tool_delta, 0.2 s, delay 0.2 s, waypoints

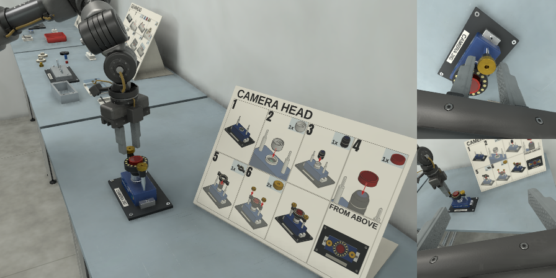R -317 241 428, 70 30 65, 67 6 -74, 110. L -196 475 897, 0 100 0, 65 0 76, 32. Camera 1414, 0 45 89, 100 0 0

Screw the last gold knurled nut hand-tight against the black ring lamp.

R500500500 L500501500501499517468
